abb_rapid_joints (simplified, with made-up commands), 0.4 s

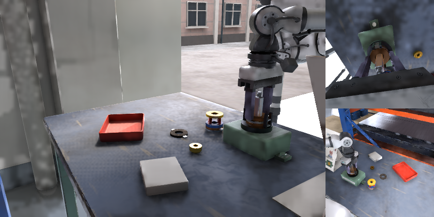R joints -68 104 82 123 74 89 51, 633 29 96, 0 0 -100, 96 -30 0, 53. Torso joints 564. Base. Camera 1257 249 311, -72 -63 -30, -65 76 -3
MoveAbsJ [-67.8,104.1,81.9,123.0,73.8,89.0,51.2], v10, fine, tool0;
g_MoveTo 52.8;
Set_torso [563.6];
Set_base [0.0,0.0,0.0];

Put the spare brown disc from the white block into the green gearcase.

MoveAbsJ [-67.8,104.0,82.2,123.1,74.0,88.8,51.1], v10, fine, tool0;
g_MoveTo 67.8;
Set_base [0.1,0.0,0.0];
